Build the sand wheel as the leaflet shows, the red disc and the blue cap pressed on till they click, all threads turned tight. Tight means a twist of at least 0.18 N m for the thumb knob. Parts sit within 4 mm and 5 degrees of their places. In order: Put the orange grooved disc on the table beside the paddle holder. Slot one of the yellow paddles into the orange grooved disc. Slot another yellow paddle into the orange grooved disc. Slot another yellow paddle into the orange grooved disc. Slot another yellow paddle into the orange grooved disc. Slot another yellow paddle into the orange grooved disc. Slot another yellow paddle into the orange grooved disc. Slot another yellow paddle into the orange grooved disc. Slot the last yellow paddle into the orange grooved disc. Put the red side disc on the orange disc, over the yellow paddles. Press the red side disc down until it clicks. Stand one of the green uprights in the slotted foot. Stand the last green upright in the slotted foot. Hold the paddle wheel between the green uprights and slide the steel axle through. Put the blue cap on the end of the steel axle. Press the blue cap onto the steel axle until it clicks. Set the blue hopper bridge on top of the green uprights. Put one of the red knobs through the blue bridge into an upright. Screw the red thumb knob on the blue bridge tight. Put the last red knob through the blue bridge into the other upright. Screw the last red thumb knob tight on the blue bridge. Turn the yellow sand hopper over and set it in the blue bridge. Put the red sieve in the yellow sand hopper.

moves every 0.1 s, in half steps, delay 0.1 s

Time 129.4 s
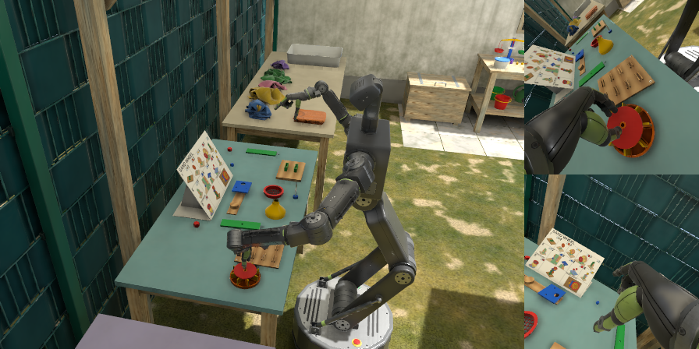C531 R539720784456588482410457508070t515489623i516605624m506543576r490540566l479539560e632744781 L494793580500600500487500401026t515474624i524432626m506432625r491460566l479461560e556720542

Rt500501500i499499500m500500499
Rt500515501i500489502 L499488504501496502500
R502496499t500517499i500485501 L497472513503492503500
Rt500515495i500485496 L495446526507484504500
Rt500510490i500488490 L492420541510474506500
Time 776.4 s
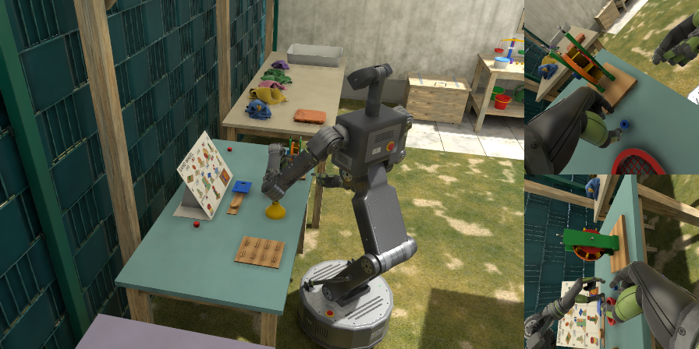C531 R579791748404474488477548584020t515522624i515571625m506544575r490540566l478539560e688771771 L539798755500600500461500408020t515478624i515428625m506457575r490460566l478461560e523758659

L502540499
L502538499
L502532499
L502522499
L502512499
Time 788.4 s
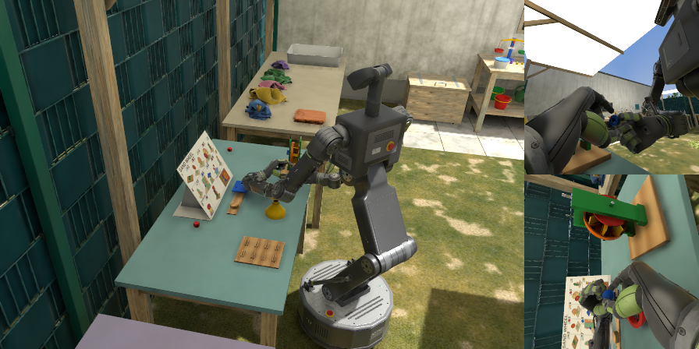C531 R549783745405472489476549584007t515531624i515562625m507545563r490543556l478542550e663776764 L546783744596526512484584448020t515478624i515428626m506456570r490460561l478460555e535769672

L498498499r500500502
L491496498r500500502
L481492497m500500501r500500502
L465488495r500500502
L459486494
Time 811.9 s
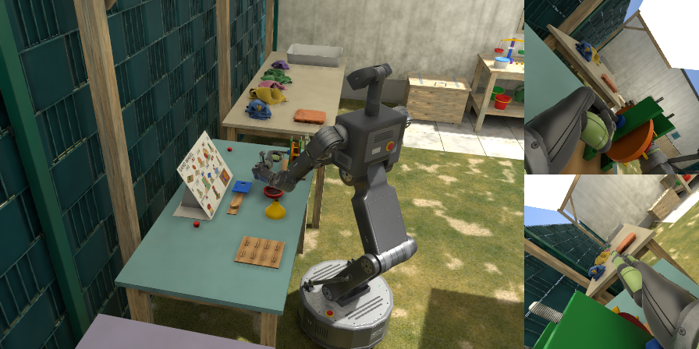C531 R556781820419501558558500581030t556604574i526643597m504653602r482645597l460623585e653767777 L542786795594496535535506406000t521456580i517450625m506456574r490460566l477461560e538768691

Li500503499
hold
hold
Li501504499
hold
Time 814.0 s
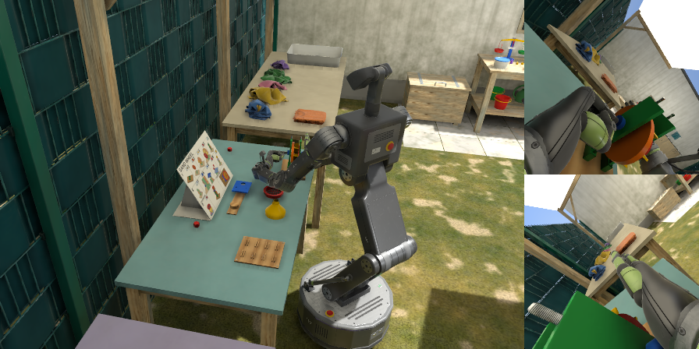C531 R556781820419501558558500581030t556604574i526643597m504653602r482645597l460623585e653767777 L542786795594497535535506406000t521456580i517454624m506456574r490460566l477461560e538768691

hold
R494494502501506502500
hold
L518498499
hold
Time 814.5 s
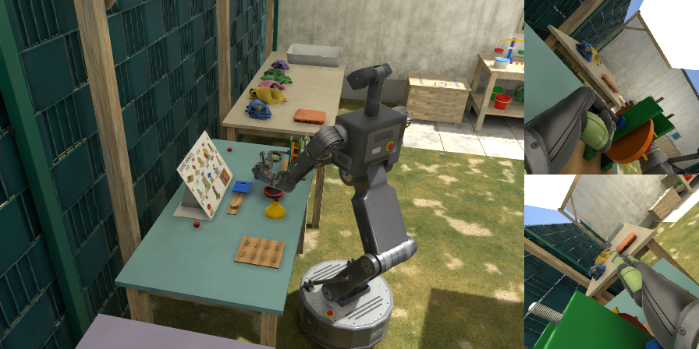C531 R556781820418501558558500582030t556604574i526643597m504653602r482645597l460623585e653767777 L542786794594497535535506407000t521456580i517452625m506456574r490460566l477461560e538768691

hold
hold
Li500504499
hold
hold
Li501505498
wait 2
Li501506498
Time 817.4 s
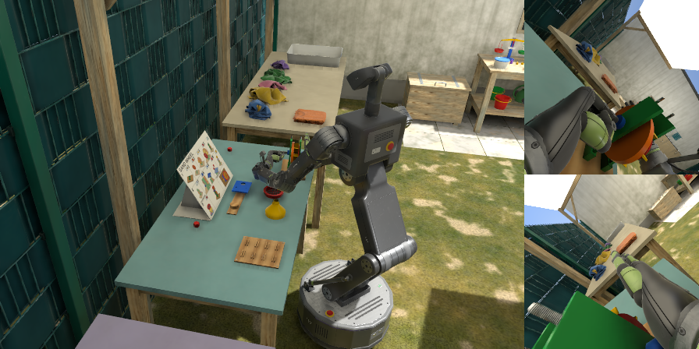C531 R556781820418501558558500582030t556604574i526643597m504653602r482645597l460623585e653767777 L542786794593497535535506407000t521456580i517453624m506456574r490460566l477461560e538768691

L521500501i501505498
hold
L522498498
hold
hold
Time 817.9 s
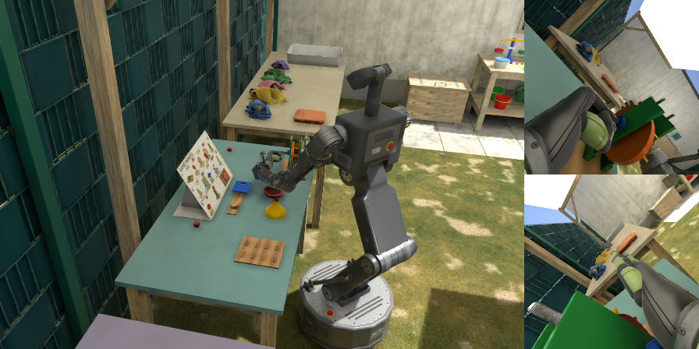C531 R556781820418501557557499582030t556604574i526643597m504653602r482645597l460623585e653767777 L542786794593497535536506407000t521456580i518454624m506456574r490460566l477461560e538768691

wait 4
Li500503498
Li500503498
Li500502499
L522500498
Li500501499
Li500500499
hold
Li499499500
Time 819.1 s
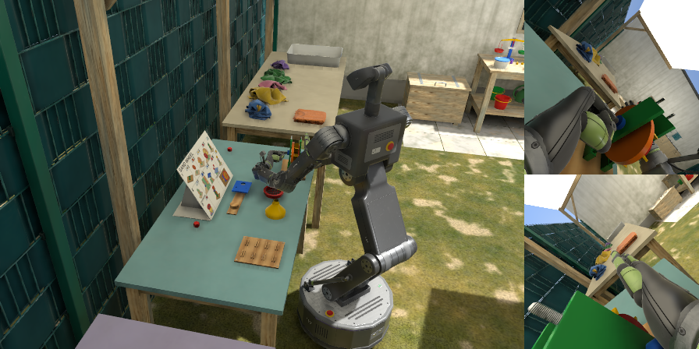C531 R556781820418501557557499582030t556604574i526643597m504653602r482645597l460623585e653767777 L542786794593497535536506407000t521456580i517454624m506456574r490460566l477461560e538768691

Li499499500
R492494502499510502500 Li499498500
Li499498500
R492494500 Li499497500
Li499496500
Li499496501
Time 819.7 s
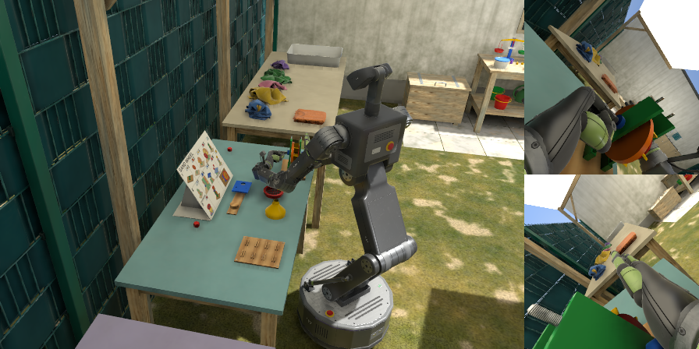C531 R556781820418501558558500582030t556604574i526643597m504653602r482645597l460623585e653767777 L542786794593497535536506407000t521456580i517452624m506456574r490460566l477461560e538768690

Li499496500
hold
Li499497500
hold
Li499497500
hold
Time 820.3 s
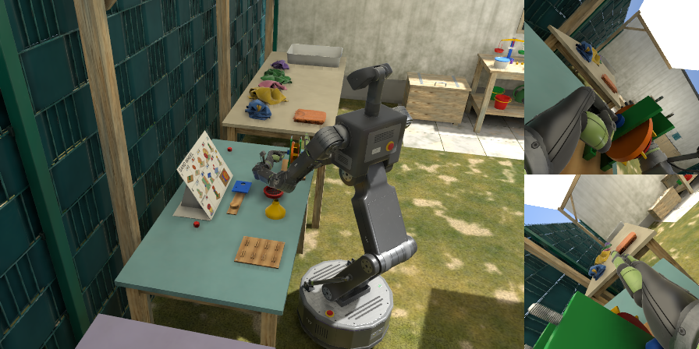C531 R556781820418501558558500582030t556604574i526643597m504653602r482645597l460623585e653767777 L542786794594497535535506407000t521456580i517449625m506456574r490460566l477461560e538768690

L521500501
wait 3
R490494501 Li499497500
Li499497500
hold
hold
Li499498500
R490492503 Li499498500
Li499498500
Li499498500
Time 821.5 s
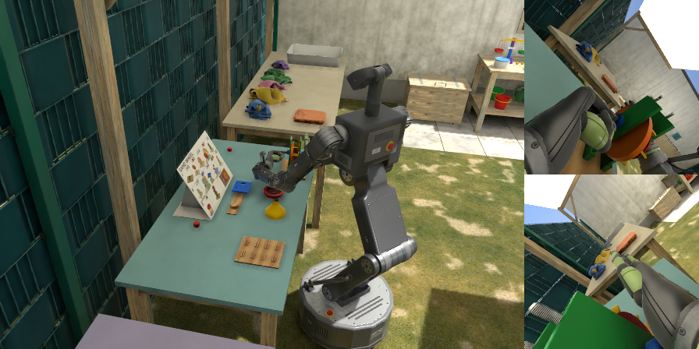C531 R556781820418501557557500582030t556604574i526643597m504653602r482645597l460623585e653767777 L542786794593497535536506407000t521456580i517449625m506456574r490460566l477461560e538768691

R490494501 Li499498500
Li499498500
hold
hold
Li499499500
hold
hold
hold
hold
hold
hold
hold
hold
hold
Li499500499
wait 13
L525500500i499499500
hold
hold
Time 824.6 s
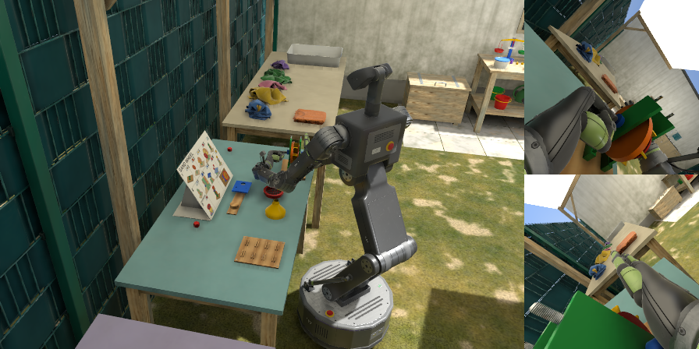C531 R556781820418501557557500582030t556604574i526643597m504653602r482645597l460623585e653767777 L542786794593497536536506407000t521456580i517449625m506456574r490460566l477461560e538768691

hold
hold
L525500500
hold
hold
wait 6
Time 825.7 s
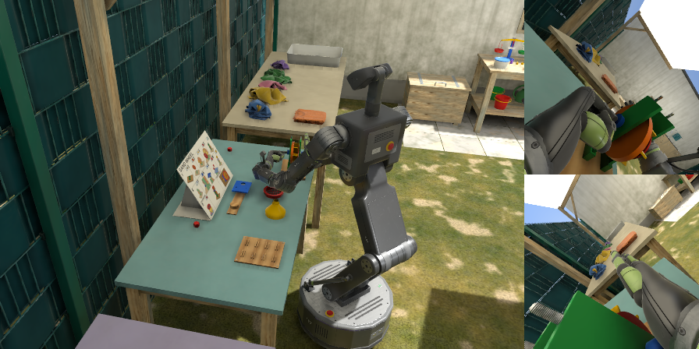C531 R556781820418501557557500582030t556604574i526643597m504653602r482645597l460623585e653767777 L542786794593497536536506407000t521456580i517449625m506456574r490460566l477461560e538768690

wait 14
R488492501
hold
hold
R490494503501512504500 L527500499
hold
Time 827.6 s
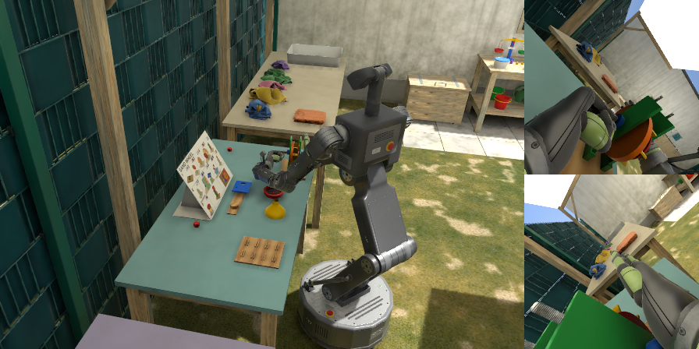C531 R556781820418501557557500582030t556604574i526643597m504653602r482645597l460623585e653767777 L542786794593497536536506407000t521456580i517449625m506456574r490460566l477461560e538768690

R488492501 Li500500499
hold
hold
hold
L527500499
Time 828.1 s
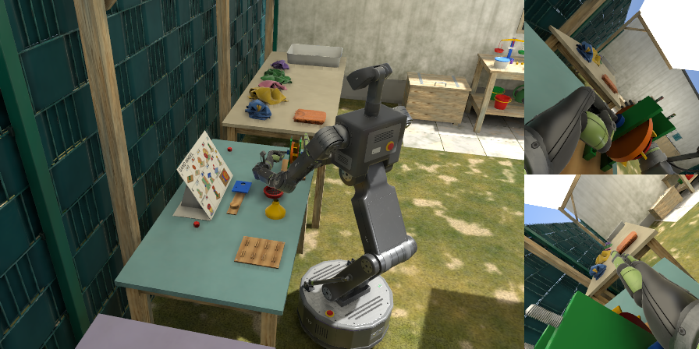C531 R555781820418501557557500582030t556604574i526643597m504653602r482645597l460623585e652767777 L542786794593497536536506407000t521456580i517449625m506456574r490460566l477461560e538768690

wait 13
Li500500499
hold
hold
hold
hold
hold
hold
hold
hold
hold
hold
hold
hold
L525500500
R490494501 L523500500i500501499
L519500501
R492494500501510502500 L517500502
L516500500
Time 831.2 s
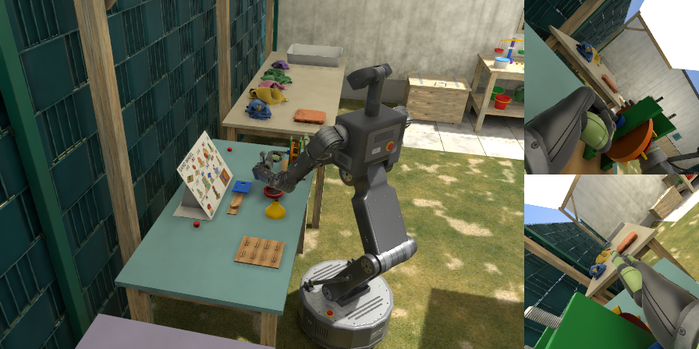C531 R555781820418501557557500582030t556604574i526643597m504653602r482645597l460623585e652767777 L542786794593497535536506407000t521456580i517450625m506456574r490460566l477461560e538768691

R494496502501508504500 L513498501i500499500
R494496500 L510498499
R496496499501508502500 L508498500
L506498500i499498500
R498498499501506502500 L504498501
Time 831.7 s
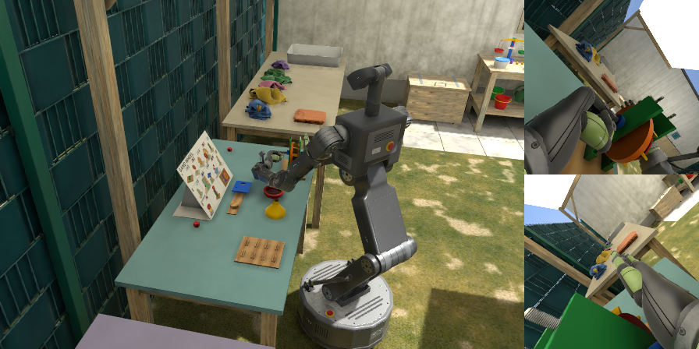C531 R555780820418501557557500582030t556604574i526643597m504653602r482645597l460623585e652767777 L542786794594497535535506406000t521456580i517451625m506456574r490460566l477461560e537768692

L504498499i499497500
L504498499i499496500
hold
R501498498 L504498499i499496501
R504498499 L502498499i499495501
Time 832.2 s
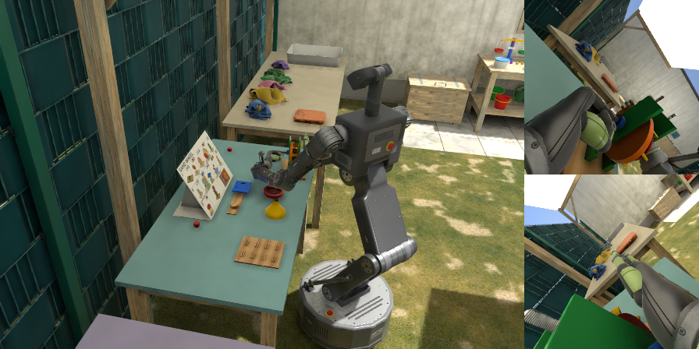C531 R555780820418500558558500582030t556604574i526643597m504653602r482645597l460623585e651767776 L541786795594497534534506406000t521456580i517451625m506456574r490460566l477461560e537767692

R504498499
R504498499 Li499494501
L502496499
R504498499 Li499494501
R504498499500500500500
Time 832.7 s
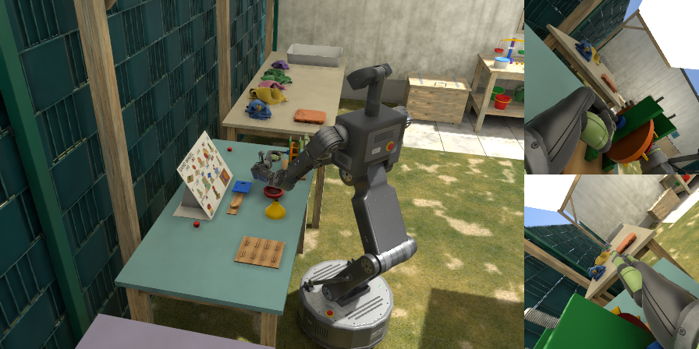C531 R555781820419500559559500581030t556604574i526643597m504653602r482645597l460623585e651767776 L541786795594497534534506406000t521456580i517450625m506456574r490460566l477461560e537767693

hold
R502498499 Li500501500
Li500502499
hold
Li500501500
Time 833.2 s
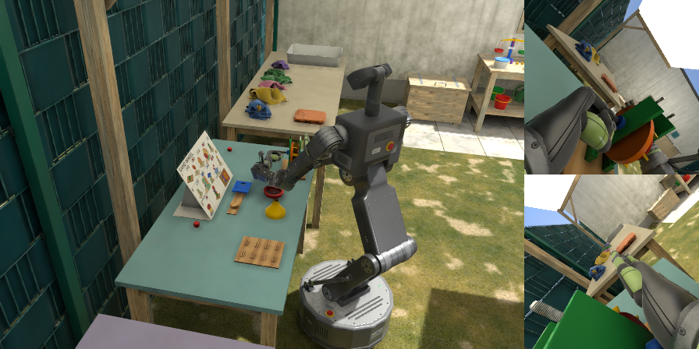C531 R556781820419500559559500581030t556604574i526643597m504653602r482645597l460623585e651767776 L541786795594497534534506406000t521456580i517451625m506456574r490460566l477461560e537767693

hold
Li500501500
L502498499
hold
hold
hold
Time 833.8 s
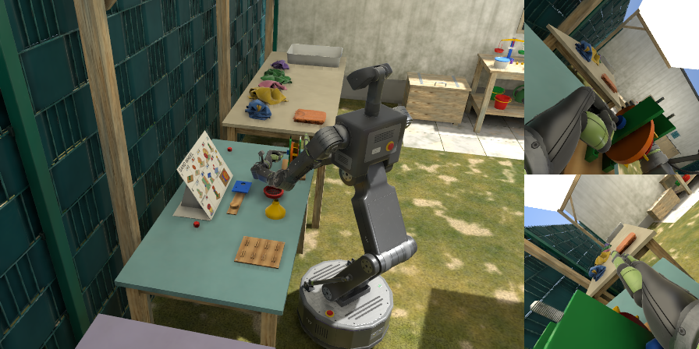C531 R556781820419500559559500581030t556604574i526643597m504653602r482645597l460623585e651767776 L541786795594497534534506406000t521456580i517452625m506456574r490460566l477461560e537767693

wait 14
R506498498 L498498499
R512498497 L494498500
R519498495 L488496501
R523496492e519500507 L486496502
R521498478501500502500e515502502 L487496499
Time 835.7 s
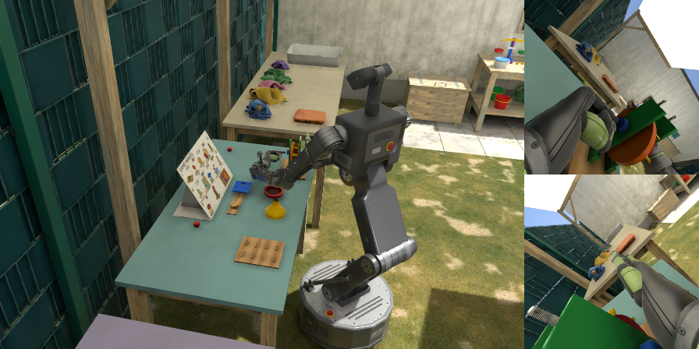C531 R558781820419500559559500581030t556604574i526643597m504653602r482645597l460623585e653767776 L539786795594497534534506406000t521456580i517452625m506456574r490460566l477461560e536766694

R516500460501498504500 L492498500
R511504439502498506500
R503504427500498506500
R505502426496492507500e504514478 L501496498
R512502435489486507500e520510490
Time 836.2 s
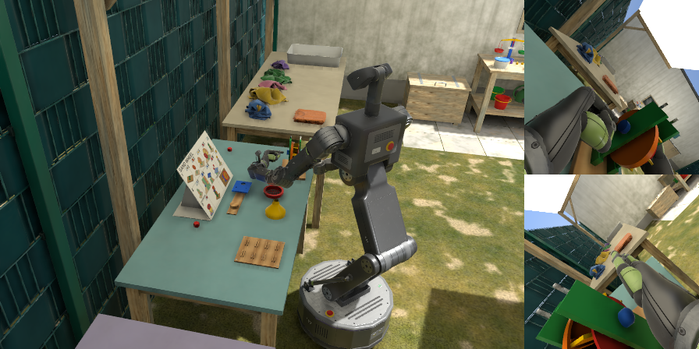C531 R561782805418497557557503582030t556604574i526643597m504653602r482645597l460623585e656771772 L537786795594497534534506406000t521456580i517452625m506456574r490460566l477461560e536765696

R521504455479478508500e545504507 L502498499
R532506471472472510500e570496521
R539504483466466511500e585486533
R540504487464462512500e591474540
R539504490465464509500
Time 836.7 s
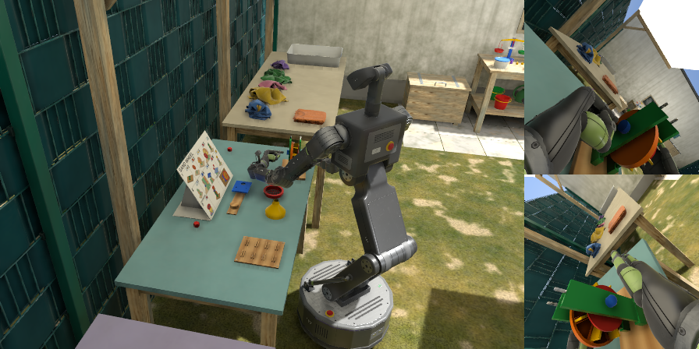C531 R567783795406501535534528590030t556604574i526643597m504653602r482645597l460623585e671771775 L537786795594497534534506406000t521456580i517452625m506456574r490460566l477461560e536765696

R535504491469466508500
R527502491475474507500
R519502493485484504500
R509500495492492502500
hold
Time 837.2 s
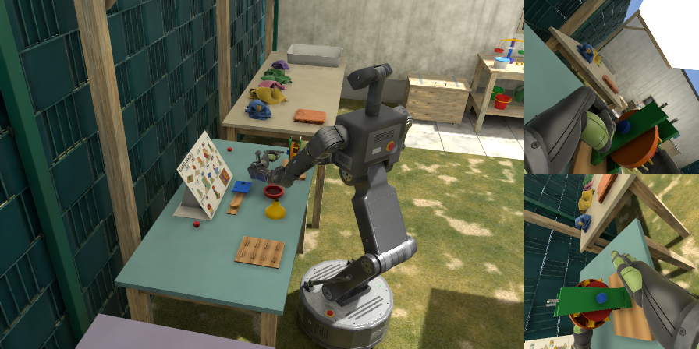C531 R574785792401500512511550586030t556604574i526643597m504653602r482645597l460623585e689763782 L537786795594497534534506406000t521456580i517452625m506456574r490460566l477461560e536765696

hold
hold
Rt503499502i500499502
Rt518481512i500491510m500493507r501491509l500498502
Rt520453530i498477520m501479516r503453523l502482513
Rt499425544i498468523m502467521r506410505l511439515
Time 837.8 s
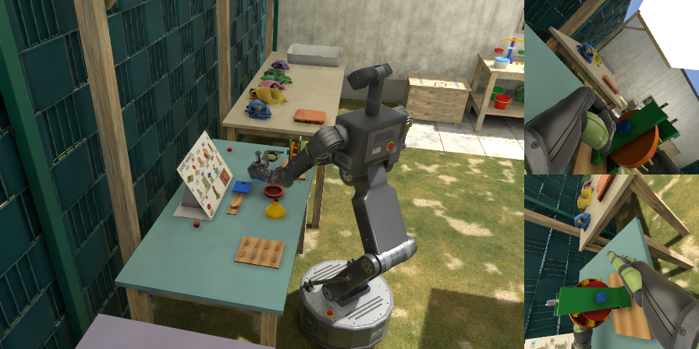C531 R574785792401500512510551586035t567594581i526638603m504650606r482639603l460621587e689762783 L537786795594497534534506406000t521456580i517452625m506456574r490460566l477461560e536765696

Rt457410539i498477515m502462516r507410465l517421485
Rt442428522i499483509m501473508r505445450l514440462
Rt458457504l511476464
Rt482481497l505498484
Rt491493498r500500494l502500494
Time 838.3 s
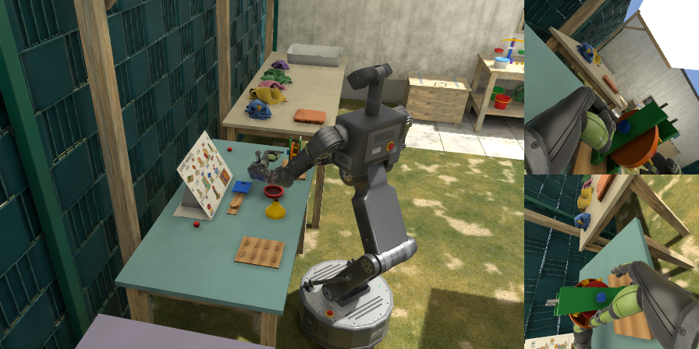C531 R574785792401500512510551586096t522492625i524606624m506607625r490540571l478539565e689762783 L537786795594497534534506406000t521456580i517452625m506456574r490460566l477461560e536765696

R500498500t494513500i500485501m500488500l501500495
Rt496511501i500485501r500500497l500500497
R496498499t498513500i500487500m500489500
R494498500t499511500i500489500m500488500
R492498500t500512500i500488500m500488500
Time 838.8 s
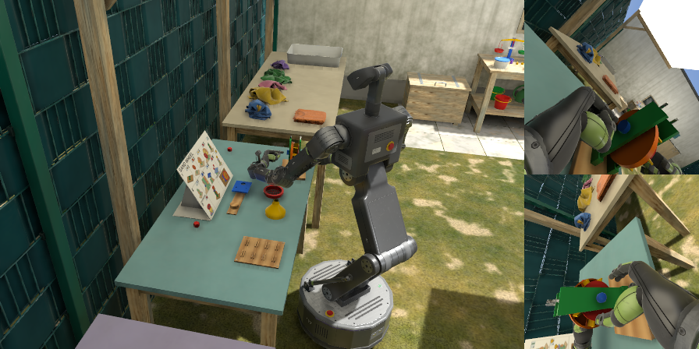C531 R573785792401500512510551586074t515502624i524590625m506594625r490540566l479539560e689762783 L537786795594497534534506406000t521456580i517452625m506456574r490460566l477461560e536765696

R492498500t500514500i500488500m500488500
R492498500t500511500i500488500m500488500
R492498500502500501500t500510500i500495500m500488500
R494498500t500507500i500495500m500495500
R498498499t500502500i500497500m500494500
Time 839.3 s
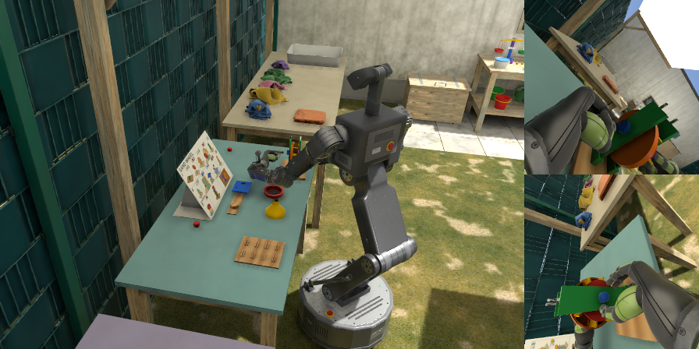C531 R571785792401500512510550586039t515520625i524574625m506574626r490540566l479539560e686763783 L537786795594497534534506406000t521456580i517452625m506456574r490460566l477461560e536765696

R499498498i500499500m500498500
Rt501507498i500496499m500494498r500500499l500500499
Rt500501500i500499500m500499500r500500499l501500500
Rt501509498i499495499m500495499r500500499l500500499
R498498499t500499500i500501500m500501500r500500501l501500500
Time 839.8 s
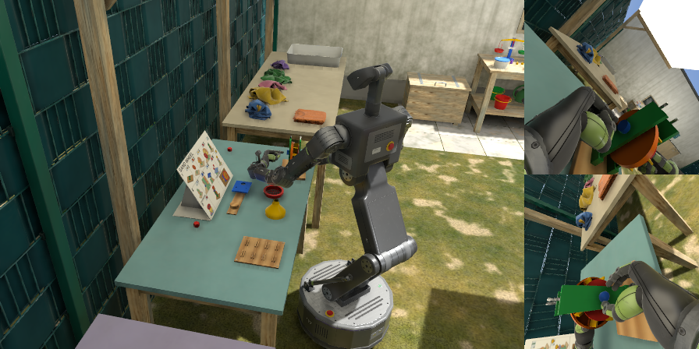C531 R570785792401500512510550586030t515525624i524570625m506570625r490540565l479539559e686763783 L537786795594497534534506406000t521456580i517452625m506456574r490460566l477461560e536765696

R490498501t500498500m500501500
R486498502l500500501
R486498502
R489498499
hold
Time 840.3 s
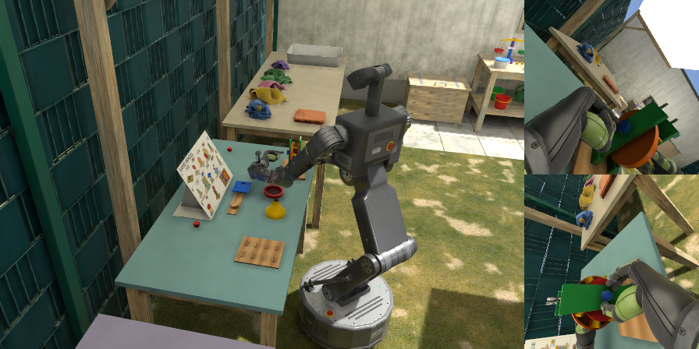C531 R567785793401500511510550586031t515524624i524570625m506570625r490540566l479539560e683764783 L537786795594497534534506406000t521456580i517452625m506456574r490460566l477461560e536765696

hold
R502498499
hold
Rt500504500i500497500m500496500
hold
Ri500497500m500496500
Rt500503500i500497500m500496500
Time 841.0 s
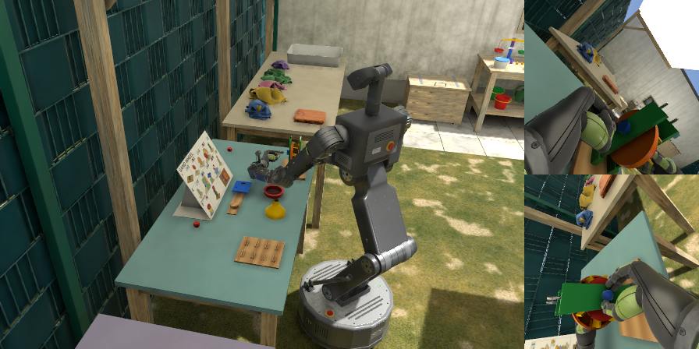C531 R567785793401500512510550586025t515527624i524568625m506567625r490540566l478539560e683764782 L537786795594497534534506406000t521456580i517452625m506456574r490460566l477461560e536765696

Ri500497500m500496500
Rt500503500i500497500m500496500
Ri500497500m500496500
Rt500503500i500497500m500496500
Rt499498500i500497500m500496500
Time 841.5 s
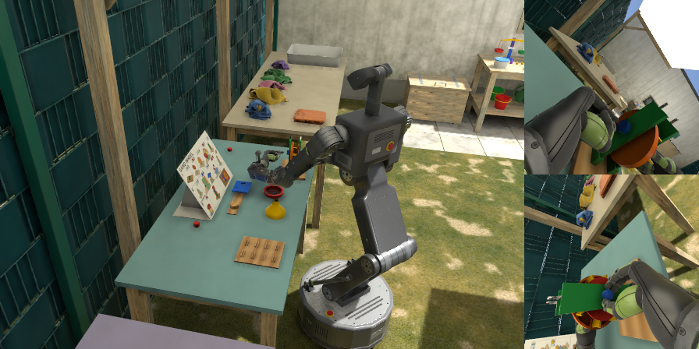C531 R567785793401500511510550586018t516530624i524563625m506561625r490540566l478539560e683764782 L537786795594497534534506406000t521456580i517452625m506456574r490460566l477461560e536765696

Ri500496500m500501500
Rm500501500
Ri500496500
Rt500503500i499500500m500498500l500500499
Rt501506499i499499499m500497499r500500497l501501498
